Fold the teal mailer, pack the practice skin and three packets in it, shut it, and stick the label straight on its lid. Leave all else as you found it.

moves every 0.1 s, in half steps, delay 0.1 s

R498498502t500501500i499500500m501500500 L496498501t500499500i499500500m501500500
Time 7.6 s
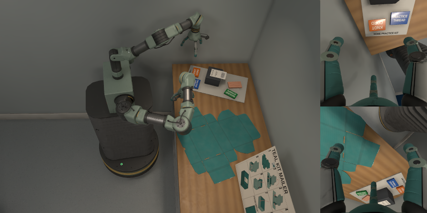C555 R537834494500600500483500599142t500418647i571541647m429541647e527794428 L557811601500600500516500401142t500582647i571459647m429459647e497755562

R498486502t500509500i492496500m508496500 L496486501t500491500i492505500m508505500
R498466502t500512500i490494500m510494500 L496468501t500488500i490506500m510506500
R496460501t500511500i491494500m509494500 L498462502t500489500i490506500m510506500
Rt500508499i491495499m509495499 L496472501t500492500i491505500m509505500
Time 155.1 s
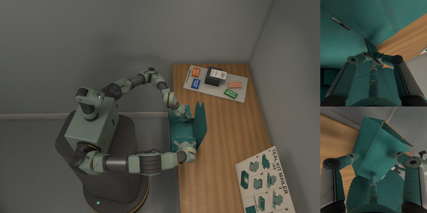C555 R534844419502582557502443582076t500454647i540523647m460523646e486751356 L541856476554584491515501599000t500509646i505496645m496497645e480820543

L486512496499494480500
hold
hold
hold
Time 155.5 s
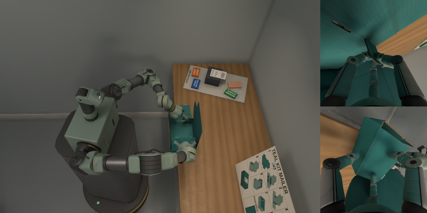C555 R534844419502582557502443582076t500454647i540523647m460523646e486752356 L540857476563577492512500599000t500509646i505496645m495497645e476825543

hold
R496506515488498500500e505502531
R491516529478494501500e508500562
R493524531470494499500e508498580
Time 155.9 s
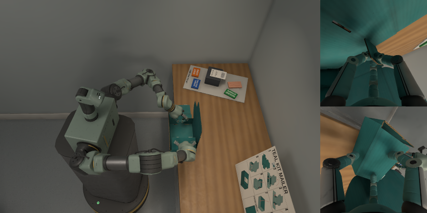C555 R534845420501584555502445584076t500454647i539522646m460523646e486751356 L540857475563577492512500599000t500509646i505496645m495497645e476825543

R494524523470498499500i501502500e507500574
R496518512478500499500 L496504499
R497510504i502502500
hold
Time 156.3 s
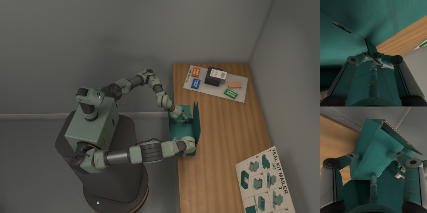C555 R533849424500591542500458591076t500454647i539523646m460523646e487751368 L540857476563577492512500599000t500509646i505496645m496497645e476825543

Ri502501501
hold
Rm499500501
hold
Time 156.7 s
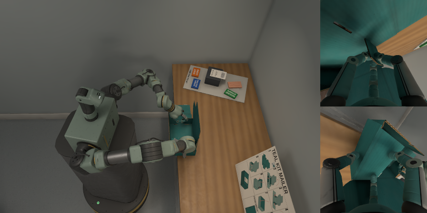C555 R533849424501591541500459591076t500454647i540524647m460523646e487750369 L540857476563577492512500599000t500509646i505496645m496497645e476825543

R497514504492500501500t500505500i496497500m504497500e507516517
R497542508476500500500i496497500m504497500e512530542
R496556510464500500500t500505500e514538567
R497550508455500501500t500505500i496497500m505497500e510538577
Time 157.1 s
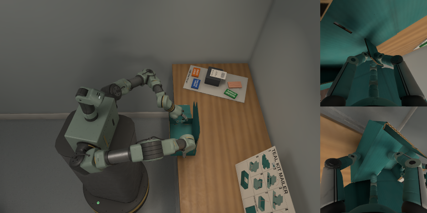C555 R533853424500594534500466594071t500458647i538522647m461522647e487752371 L539857476563577492512500599000t500509646i505496645m496497645e476825543

R497534504451500500500t500501500i496497500m505497500e503530582
R498526502451500500500i496497500e501534581
R498522498460502500500i496497500m504497500e502534565
R499522492474502498500i496497500m504497500e505532535
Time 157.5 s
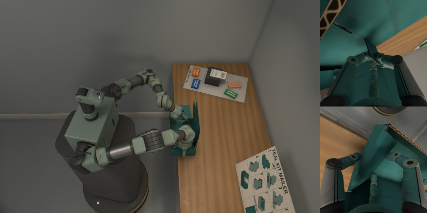C555 R533859425500600509500491600064t500459647i534520647m465521647e488757384 L539857476563577492512500599000t500509646i505496645m496497645e476825543

R498520489i496497500m504497500e506526511
R498520488i495497500m504497500e509526493
R498516488i495497500m505497500e508522487
R498512489i495497500m505497500e508520487
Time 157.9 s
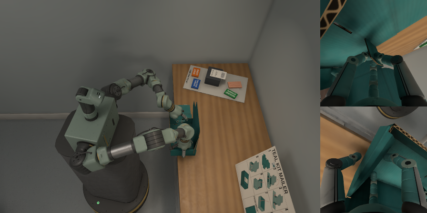C555 R533863423500600501500499600058t500459647i530518647m469518647e489760387 L539857476563577492512500599000t500509646i505496645m496497645e476825543

R497508491i495496500m505497500e508518489
R497504491i495496500m505496500e506514489
R498502489i495496500m505496500e506514485
R498502488i495496499m505496499e507516481
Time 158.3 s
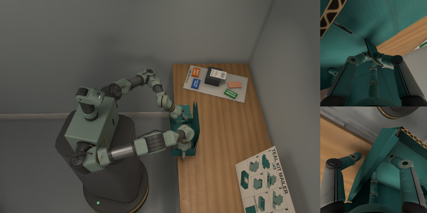C555 R533865422500600500500500600051t500459647i525516647m474516647e490762385 L539857476563577492512500599000t500509646i505496645m496497645e476825543

R498502488i494496499m505496499e507516483
R496502487i494496499m505496499e506514485
R496502487e506514487
R498502488i496496500m505495500e506516485
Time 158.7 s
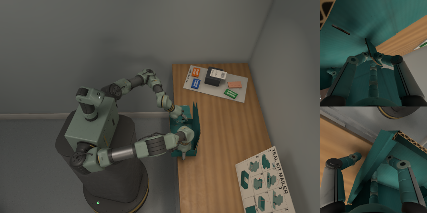C555 R533865421501600501500499600045t500459647i520514647m478515647e491764382 L539857475563577492512500599000t500509645i505496645m496496645e476825543

R498502489i501498500e506516487
R498502489m505494499e506516489
Rm506494499e506516489
R497500495m506493499
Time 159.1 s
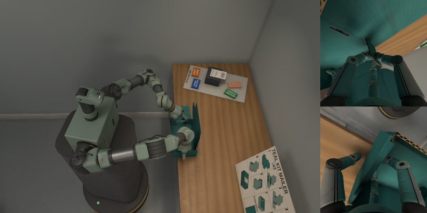C555 R533865420501600501500499600044t500459647i519514647m480515648e491765379 L539857475563577492512501599000t500509646i506496645m496496645e476825543

R496500497e505518493
R496500499m506492499e505518495
R496500501m507492498e505520495
Rm507492498e505518497
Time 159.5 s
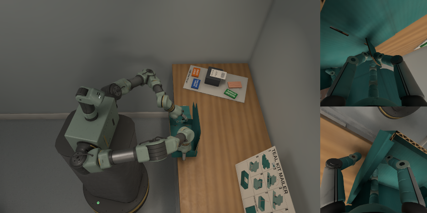C555 R533865420501600501500499600041t500459647i520513647m483514649e492766377 L539857475563577492512501599000t500509646i506496645m496496645e476825543

R496498501i500499500m508492498
R496498501e504516499
R496498501m507492498e505518495
Rm507492498e505518495
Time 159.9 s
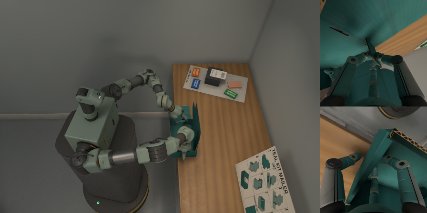C555 R533866421501600500500500600037t500459647i520512647m488510649e492768377 L539857475563577492512501599000t500509646i506496645m496496645e476825543

Rm507493498
Rm507493498e503516492
Rt500513497i485491493m517487489
Rt500526492i472484482m529480475e504518490
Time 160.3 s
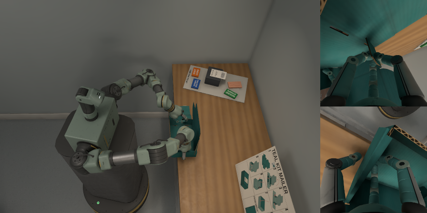C555 R533865421501600501500499600034t500459647i520511647m491509649e493769375 L539857475563577492512501599000t500509646i506496645m496496645e476825543

Rt500534485i464479470m536475461
Rt500529487i472483477m532477466e504518490
R496496497t500527488m532479467
Rt500518492i473491481m532485470e503516492
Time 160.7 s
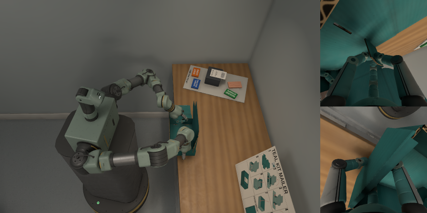C555 R533866421501600500501500600006t500478642i508498639m499497642e493771373 L539857475563577492512500599000t500509646i505496645m496497645e475825543

Rt500519491
Ri472490480m533484469
Rt500520490i472490478m534484467
Rt500521490i471490478
Ri471490477m534484465
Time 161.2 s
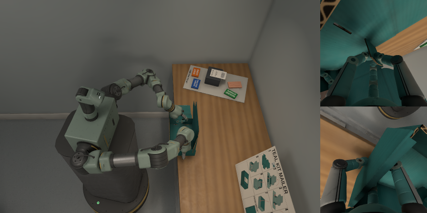C555 R533866421500600501501499600006t500478643i508498641m499497645e493773372 L539857475563577492512500599000t500509646i505496645m496496645e475825543

Rm535484465
Rt500522489m535483465
hold
Ri470489476m535483464
R496496499
Rt500523488
hold
Ri469489475
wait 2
R497496495t500512494i483494489m521490484
R497496491t500500499i499500500m501500500
R498496489t500499500i501501500m499501500
R498496486t500498500i502501500m498501499
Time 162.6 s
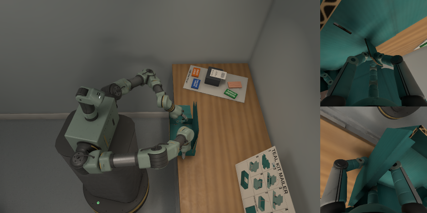C555 R533865421500600501501499600006t500477644i508498642m498498646e493772372 L539857476563577492512500599000t500509646i505496645m496496645e475825543

R498494486t500497500i503501499m498500498
R498492486t500490501i512507501m491505498
R498476489t500488503i518513503m480512499
R497460491t500492503i520515504m473517498
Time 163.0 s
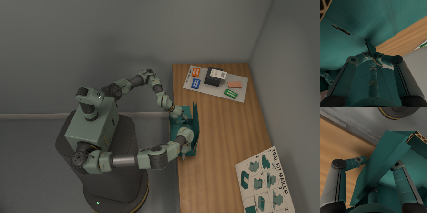C555 R533865419501600501500499600014t500473644i512502642m494502646e493772370 L539857475563577492512500599000t500509646i505496645m496496645e475825543

R496446497t500498502i510510503m476515498
R496444499t500502500i502504501m491506500
R496442499t500504500m501500502
R496442497t500504500
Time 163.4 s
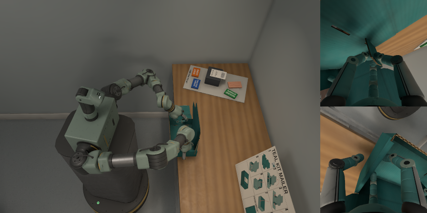C555 R533858418501600500501500600052t500466647i528515646m469517644e492767369 L539857475563577492512500599000t500509646i505496645m496496645e476825543

R498440498m504498501
R499444496
R502460484
R508478473m501500500
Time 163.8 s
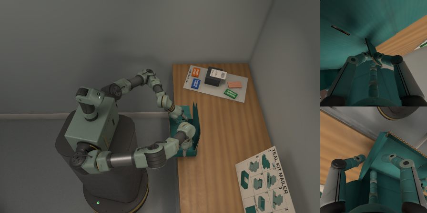C555 R533848418501600500501500600045t500470646i526515646m473515646e491760368 L539857475563577492512500599000t500509646i505496645m496496645e475825543

R506498475
R504508485
R499516494
R498516498
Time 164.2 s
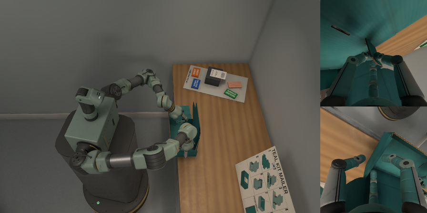C555 R534847414500600501501499600044t500470647i526515646m474515646e490760366 L539857475563577492512500599000t500509646i505496645m496496645e475825543

R498518500
R496518497
R494518497
Rm498502502
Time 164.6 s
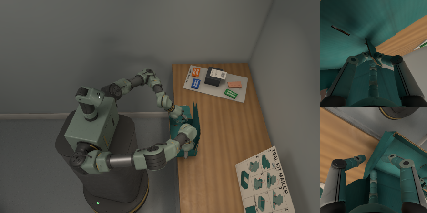C555 R535848415502600501501499600043t500470647i526515646m475514645e491761366 L539857475563577492512500599000t500509646i505496645m496496645e475825543

R493504495m497502503
R493492495m497502504
R494480497m497502504
R496472499
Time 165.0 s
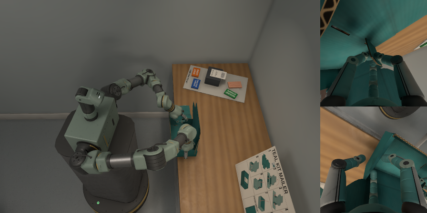C555 R535848415502600501500499600044t500470647i526515646m475515646e490761365 L539857475563577492512500599000t500509646i505496645m496496645e476825543

R496474499
Rm501499499
hold
hold
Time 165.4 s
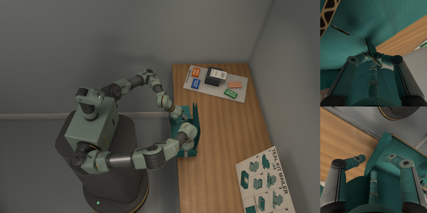C555 R534845414501600500500500600045t500470647i526515646m473516648e490758366 L539857475563577492512500599000t500509646i505496645m496496645e475825543

hold
Rt500492500i507504500m493504499 Lt500485491i482511487m519512486
Rt500483500i514508500m486508499 Lt500499500i499500500m501500500
Rt500483500i515509500m485509499 Lt500501500i501499500m499499500
Rm489506500 Lt500502500i502499500m498499500
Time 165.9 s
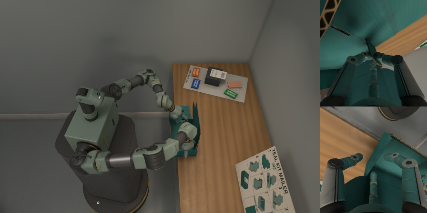C555 R534845414500600500501500600064t500459647i534520646m466520647e490758366 L539857475563577492512500599001t500510646i507495646m495495646e475825543

Lt500503499i502499499m497499499
Lt500508500i507497500m491496500
Lt500518500i514492501m481491500
Lm483492501
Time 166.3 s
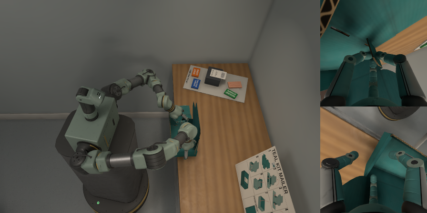C555 R534845414500600500501500600080t500452647i542524646m458524647e490758366 L540858476563578492512500599012t500516646i511493646m490493646e475825543

Lt500508501i510495501m489495501
Lt500501500
hold
Lt500499500
hold
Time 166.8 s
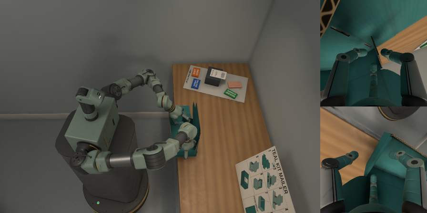C555 R534845414500600500501500600080t500452647i542524646m458524647e490758365 L540858476563578492512500599038t500527647i523487647m476486647e476825543

hold
R498496512503498496500 L496490499
R501490535506494491500 L494480501
R503486555510492485500 L492470501
R504484565511490481500 L491464503
R504484567513490480500 L491462503
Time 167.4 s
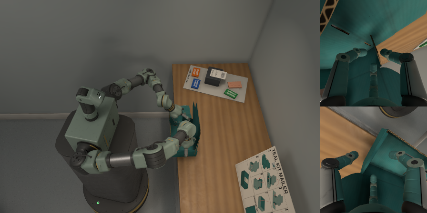C555 R535844419504600503498497600080t500452647i542524646m458524647e490758367 L539855476563578492512500599038t500527647i523487647m476486647e476824544

R503484569513490480500 L491462503
R503484569514490478500 L490462500
R503482571514490478500 L490462500
R503484559513492482500 L492468501
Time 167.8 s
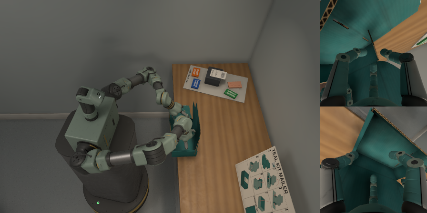C555 R536842431515598511492491599080t500452647i542524646m458524647e490757371 L538850477563578492512500599038t500527647i523487647m476486647e477820545

hold
L496488499
R498498502
hold
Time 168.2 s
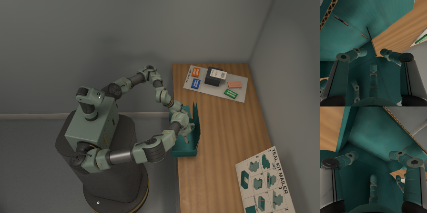C555 R537840439522596516487486598080t500452647i542524646m458524647e489757373 L537846477563578492512500599038t500527647i523487647m476486647e478818545

hold
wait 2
L498498498
L500498498
hold
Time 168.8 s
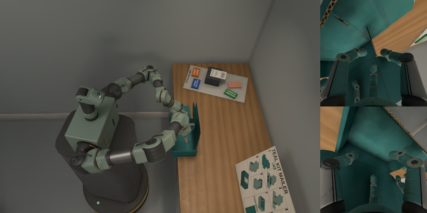C555 R537840439522596517487486598080t500452647i542524646m458524647e489757373 L537846477563578492512500599038t500527647i523487647m476486647e478818545

hold
hold
hold
R499496494 L499496494 B499501501
R500496488 L500496488 B499502502
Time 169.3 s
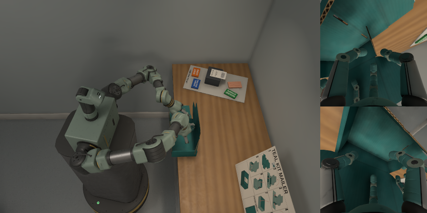C555 R537840439522596517487486598080t500452647i542524646m458524647e489757373 L538846477563578492512500599038t500527647i523487647m476486647e478818545

R501496482500502500500 L503496480500502500500 B498504504
R502498474 L506498473 B497505506
R503498466500504500500 L511498467500504500500 B495507507
R505498458500504500500 L512496459500504500500 B494508509
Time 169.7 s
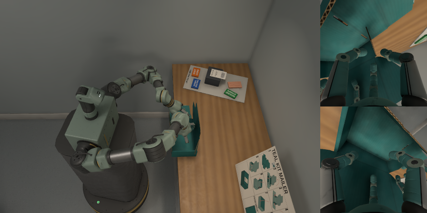C555 R537840440522596517487486598080t500452647i542524646m458524647e489757374 L538846478563578493511500599038t500527647i523487647m476486647e478819545

R508496451500506500500 L514496452500506500500 B494509510
R509496445500506500500 L515496444 B494510511
R512498437500506500500 L520496438500506500500 B493512512
R512498435498506500500 L522496435500506498500 B492512513
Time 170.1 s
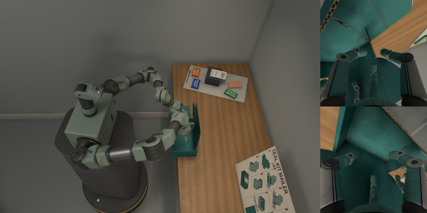C555 R537840440522596517487486598080t500452647i542524646m458524647e489756375 L537846478562578493511500599038t500527647i523487647m476486647e479822545

R513498433498506500500 L521496432500508500500 B491513514
R511496429500506500500 L521496428500508498500e543524432 B491513514
R512496425500508500500 L522496426500508500500 B491513515
R514498423500508500500 L524496423500508500500 B491514515
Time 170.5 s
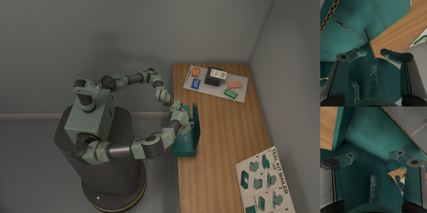C555 R537840441522596517486486598080t500452647i542524646m458524647e488755376 L537846479562578493511500599038t500527647i523487647m476486647e479824545

R516498424500508500500 L526496423500506500500 B491514515
R516498428500508500500 L524496427500506498500 B491513514
R513496429 L523496429500506498500 B492513514
R511496431500506498500 L521496430500508500500 B492512513
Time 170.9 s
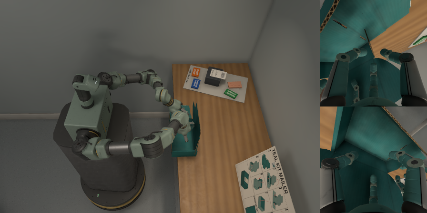C555 R537840441522596517486486598080t500452647i542524646m458524647e487755377 L537846479563578493511500599038t500527647i523487647m476486647e478827544

R512498435500506498500 L521496434500508500500 B492511512
R512498439500506500500 L518496440 B493511512
R509496445500506500500 L515496444500506498500 B494510511
R509498453500506500500 L516496452 B495508509
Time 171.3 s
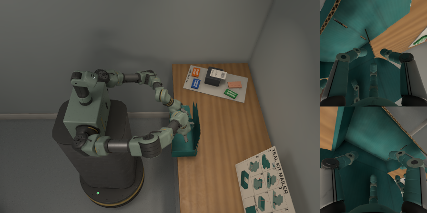C555 R537840441522596517486486598080t500452647i542524646m458524647e485756378 L537846479563578493511500599038t500527647i523487647m476486647e477827543

R507498459 L513498457500504500500 B496507507
R506498462500504500500 L510496465 B496506506
R504498472 L506496473500502500500 B497504505
R501496482 L503496482e505508481 B498503503
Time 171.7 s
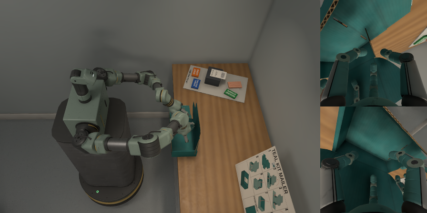C555 R537840441522596517486486598080t500452647i542524646m458524647e484756379 L537846478562578493511500599038t500527647i523487647m476486647e476827542

R500496490 L502496488500502500500
R499498494
hold
hold
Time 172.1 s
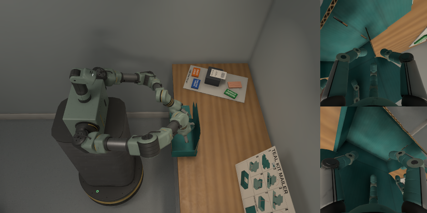C555 R537840440522596517486486598080t500452647i542524646m458524647e483756378 L537846478562578493511500599038t500527647i523487647m476486647e476828541

hold
hold
R496512497 L493496519477500515500t500496500i496502500m503502500
R497528495500502500500 L490494537453500531500t500488500i489506500m510506500
R497544495 L488490553435498542500t500488500m511506500
